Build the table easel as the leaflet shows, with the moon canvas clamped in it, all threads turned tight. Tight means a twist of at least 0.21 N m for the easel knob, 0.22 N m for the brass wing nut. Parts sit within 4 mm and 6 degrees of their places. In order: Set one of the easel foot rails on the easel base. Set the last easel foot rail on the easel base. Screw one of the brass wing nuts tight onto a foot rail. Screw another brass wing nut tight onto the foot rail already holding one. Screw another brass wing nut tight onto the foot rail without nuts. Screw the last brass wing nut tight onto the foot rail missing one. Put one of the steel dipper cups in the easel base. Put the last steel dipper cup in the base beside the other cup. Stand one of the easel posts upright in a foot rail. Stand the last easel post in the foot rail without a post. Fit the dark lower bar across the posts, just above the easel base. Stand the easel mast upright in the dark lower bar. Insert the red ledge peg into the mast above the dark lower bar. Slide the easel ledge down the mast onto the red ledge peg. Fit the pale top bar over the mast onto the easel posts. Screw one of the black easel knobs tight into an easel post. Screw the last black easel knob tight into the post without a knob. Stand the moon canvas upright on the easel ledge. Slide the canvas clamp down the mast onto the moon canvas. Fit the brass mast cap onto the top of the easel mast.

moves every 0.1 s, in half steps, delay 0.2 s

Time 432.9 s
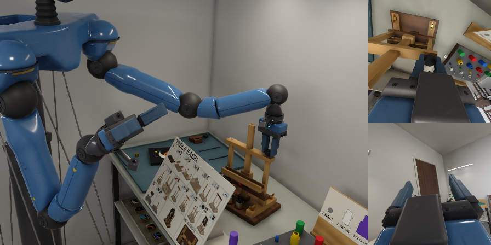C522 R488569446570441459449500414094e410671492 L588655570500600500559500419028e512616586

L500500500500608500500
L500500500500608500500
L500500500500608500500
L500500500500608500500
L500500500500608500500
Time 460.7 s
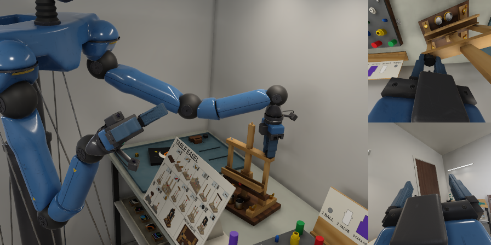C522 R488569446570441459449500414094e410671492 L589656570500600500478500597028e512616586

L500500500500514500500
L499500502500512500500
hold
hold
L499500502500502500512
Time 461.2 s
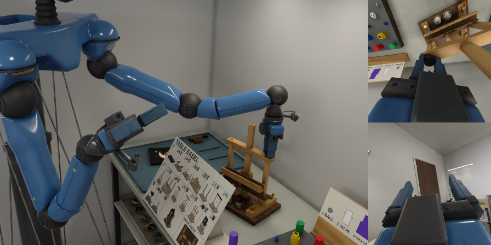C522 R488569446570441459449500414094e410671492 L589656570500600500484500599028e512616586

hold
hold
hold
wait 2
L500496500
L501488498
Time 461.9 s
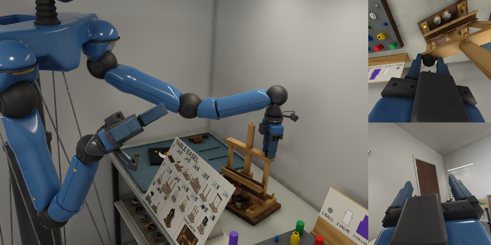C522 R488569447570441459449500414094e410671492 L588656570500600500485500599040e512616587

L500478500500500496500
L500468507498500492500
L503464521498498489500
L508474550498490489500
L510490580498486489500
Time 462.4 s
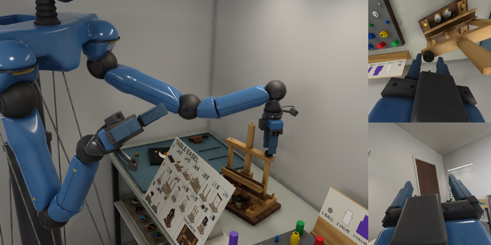C522 R488569446570441459449500414094e410671492 L589651571504600499485502599040e512617587

L512500607498482492500
L512500622500478496500
L509500620502478501500
L506498606501482506500
L503498576501486510500
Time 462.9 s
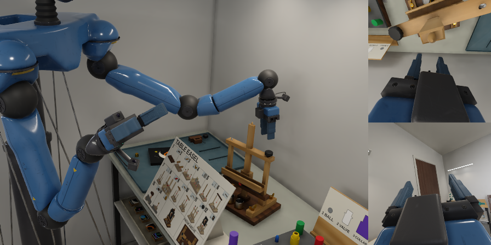C522 R488569447570441459449500414094e410671492 L592649597512599499469504595040e511622599

L500500545500492512500
L499498521499496509500
hold
hold
hold
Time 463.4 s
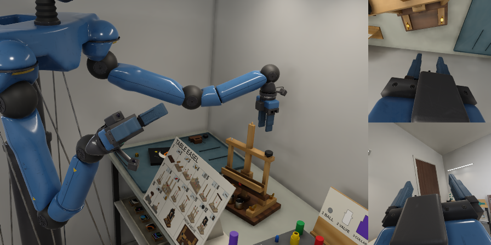C522 R488569446570441459449500414094e410671492 L592648613503600500460502592040e514615609

hold
hold
L501500498
hold
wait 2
B498502500
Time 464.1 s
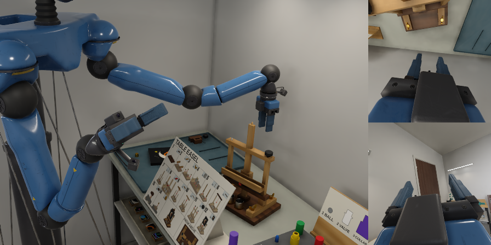C522 R488569446570441459449500414094e410671492 L592649612503600500460501592040e515615609

B492507500
B483514500
B474521500
B468527500
B465529500
B465529500
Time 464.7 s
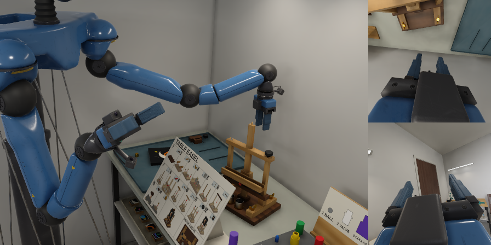C522 R485570452570441459449500414094e406671499 L589649618503600500460501592040e511615616

B467527500
B472524500
B479518500
B487511500
hold
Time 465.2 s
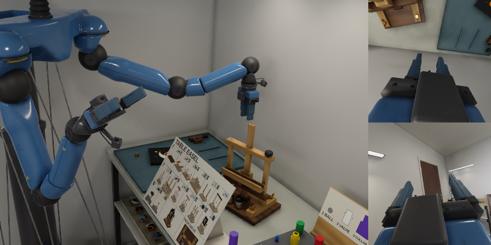C522 R473568475570441459449500414094e395671521 L578648640504600500460502592040e499615638

hold
hold
hold
hold
hold
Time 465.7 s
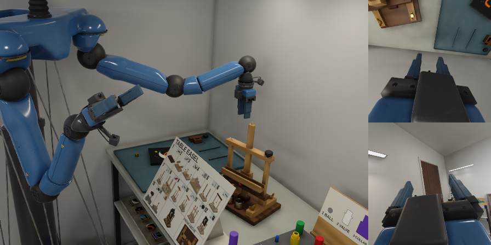C522 R471569479570441459449500414094e393671525 L575649645503600500460501592040e497615641

B500500500
R500506500e500506500 L500506500e500506500
R502518494e500516500 L500516496e500516500
R503528495e501528498 L500528496e500528500
R500536500e500536500 L500536500e500536500
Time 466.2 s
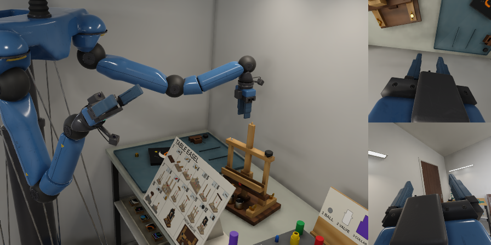C522 R471569480570441459449500414094e393671524 L575649645504600500460502592040e497615641

R498542503e496542502 L499544502e500542500
R498550503e490544505 L499550502e498546499
R499546502e495542504 L500546500e500544500
R500542500e499542502 L500542500e500542500
R501542498e500540500 L500540500e500542500
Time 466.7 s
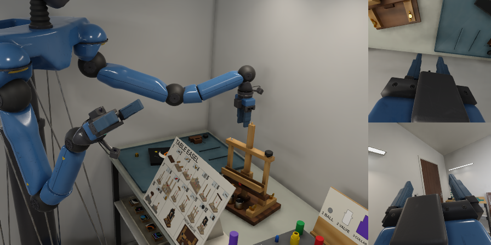C522 R471580479570441459449500414094e392681525 L575660645503600500460502592040e497626641

R501542498e500540500 L498540499e500542500
R498538499e501540498 L500538500e500540500
R497538501e501540498 L500538500e500540500
R499540502e500540500 L499540502e500542500
R500538500e503540499 L500538500e500540500
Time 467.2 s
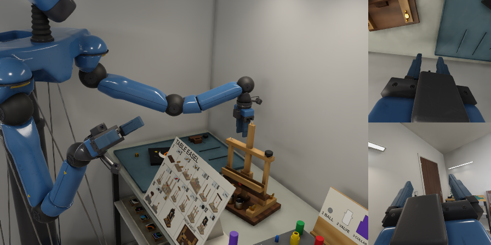C522 R471591479570441459449500414094e391693525 L575671644503600500460502592040e497637641

R500538500e503540499 L500538500e500540500
R500540500e500540500 L498540499e500540500
R500540500e499540502 L498540499e500540500
R500538500e500540500 L500538500e500540500
R498540499e500540500 L500538500e500540500
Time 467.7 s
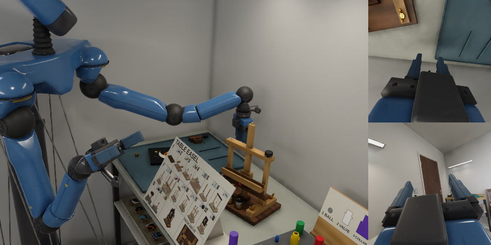C522 R471602479570441459449500414094e391704525 L575682645503600500460502592040e497649641

R498540499e500540500 L499538502e500540500
R500538500e500540500 L499538502e500540500
R499536502e501538498 L500538500e500540500
R499536502e504538498 L500536500e500538500
R500530500e510538495 L500530500e503536499
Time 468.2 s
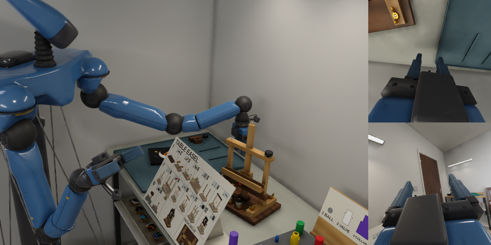C522 R471613479570441459449500414094e391715525 L575693645503600500460502592040e497660641

R500518500e512528493 L500518500e503526499
R498506499e505512496 L500508500
L500500500
hold
R499502502
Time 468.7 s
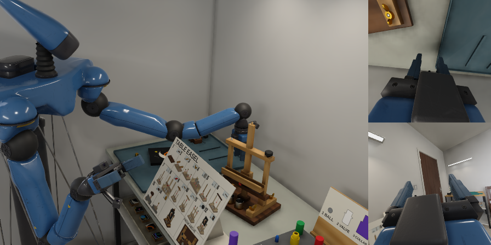C522 R471621479570441459449500414094e393723524 L575701645503600500460501592040e497667641

hold
hold
L497502512500494493500
L492502528500486486500
L483504556499474483500
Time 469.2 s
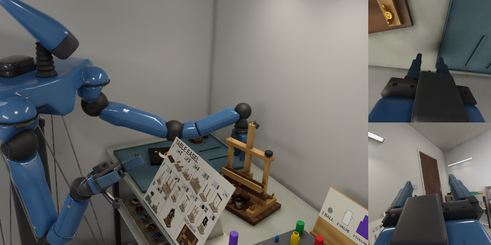C522 R471621479570441459449500414094e393723524 L575701645503600500460502592040e497667641

L475506584499460483500
L468510605498450484500
L461510615495446485500
L459510619495444490500
L458510620493442496500
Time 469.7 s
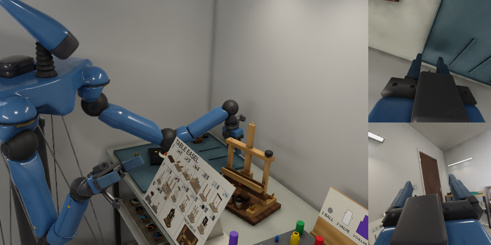C522 R471621479570441459449500414094e393723524 L570702663518598503435510576040e489682650

L458510620493442500500
L456510619493444503500
L455510618490444508500
L453510617487442513500
L451510616487442516500
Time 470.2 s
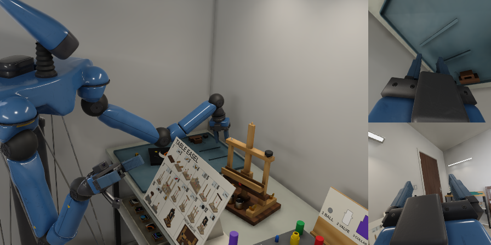C522 R471621479570441459449500414094e393723524 L558705696520598507406517530040e482686665

L452508614488442518500
L456508609490446515500
L459508600494452510500
L470512576497462505500
L483514549499476502500
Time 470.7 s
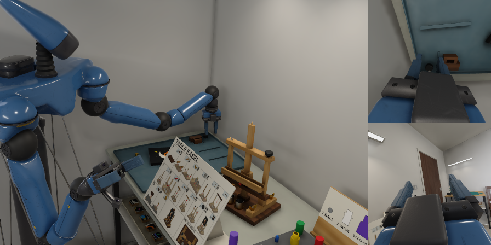C522 R471621479570441459449500414094e393723524 L546708728503600501403503475040e481672684

L492516523502488501500
L498516506
L500512500
hold
hold
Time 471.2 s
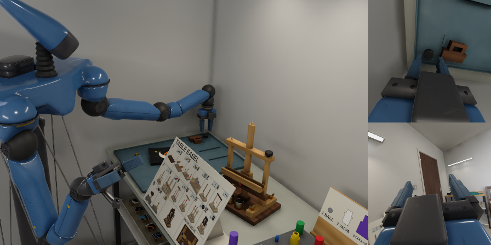C522 R471621479570441459449500414094e393723524 L541712740500600500411500455040e479665691

hold
hold
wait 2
L500506500
L502514501
L501526503498500499500
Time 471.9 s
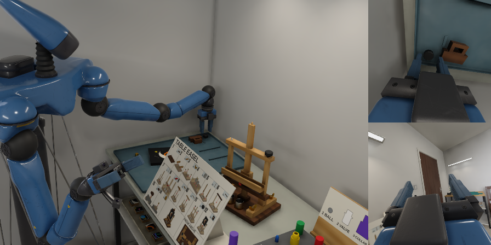C522 R471621479570441459449500414094e393723524 L541713740500600500411500455040e479666690

L501532503
L501528503
L502518501
L502508501
L500502500
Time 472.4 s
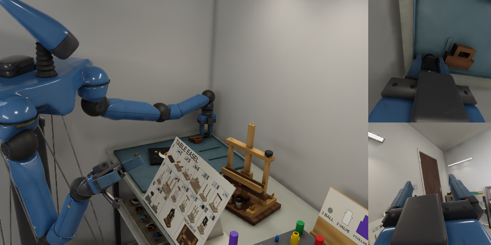C522 R471621479570441459449500414094e393723524 L541719741500600499411500455040e479666691

hold
hold
L500500500500500500460
hold
hold
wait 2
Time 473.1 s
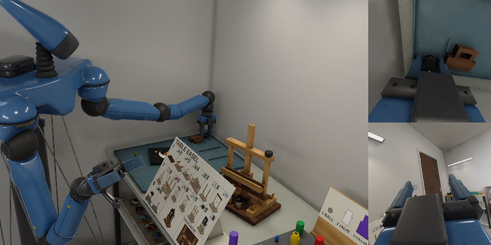C522 R471621479570441459449500414094e393723524 L541721741500600500411500455040e479665691

hold
L500496500
L500488500
L499476497
L501466491501496498500
L505462482501490498500
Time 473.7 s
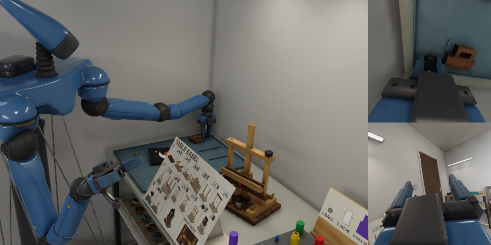C522 R471621479570441459449500414094e393723524 L541720741500600500411500455028e479665691

L513470454500480496500
L523482424501468491500
L530492398501456487500
L535492382500448481500
L538492375500446478500
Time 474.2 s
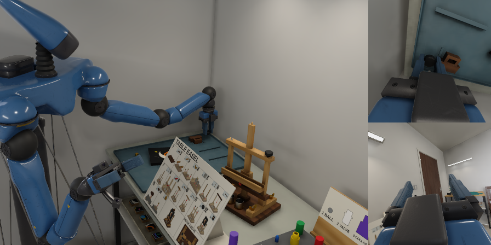C522 R471621479570441459449500414094e393723524 L543712733503600501417503445028e479674685

L538490375496446476500
L538490375491446477500
L538490375486446481500
L538492375483446486500
L535492375482446491500
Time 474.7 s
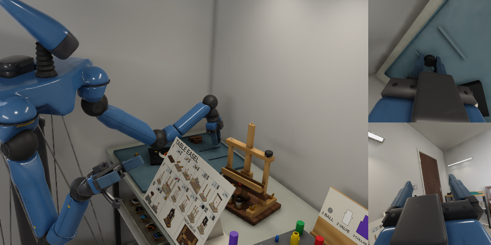C522 R471621479570441459449500414094e393723524 L554709697523597506460515410028e477692665

L534490374481448493500
L532490376479448496500
L530492384481450500500
L525492395483456504500
L515494424487468509500
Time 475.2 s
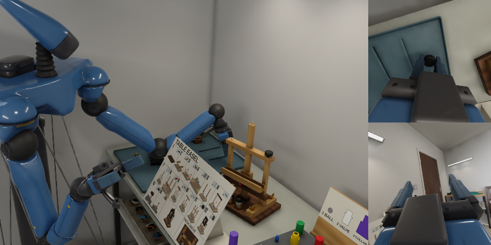C522 R471621479570441459449500414094e393723524 L564707662529596503510500401028e481694649

L508496455494480510500
L503498481497490508500
hold
hold
hold
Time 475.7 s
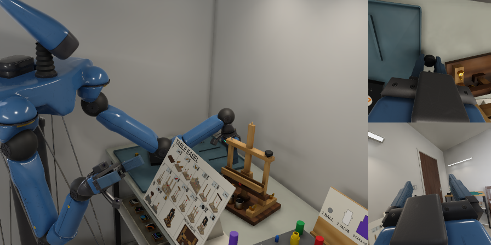C522 R471621479570441459449500414094e393723524 L568706644522598502536494407028e486688640

L500500500
hold
R500498500 L500498500
R500492500e501494498 L500492500e500494500
R500484500e500486500 L500484500e499486502
R498478499e497478501 L500476500e499478502
R497472501e497470501 L499470502e499472502
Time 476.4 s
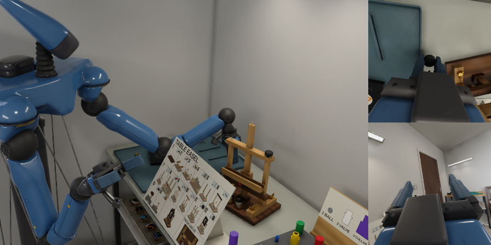C522 R471620479570441459449500414094e393723524 L568705644521598502536494407028e486688640

R499464502e499464502 L499464502e499466502
R500456500e503460499 L500458500e500460500
R500450500e508456495 L498452499e502456501
R500452500e507456497 L498450499e502456501
R498456499e503458499 L500452500e502458501
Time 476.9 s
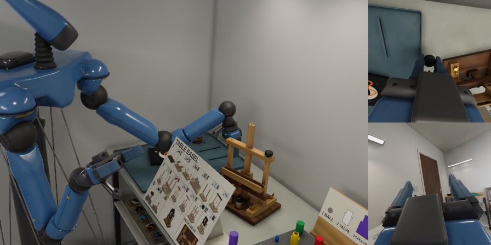C522 R471611479570441459449500414094e394714524 L568696644522598502536494407028e487679640

R498458499e500460500 L500458500e500460500
R499456502e503458499 L500458500e500460500
R499460502e499460502 L500460500e499460502
R500462500e499460502 L500460500e499460502
R500458500e501460498 L500458500e500460500
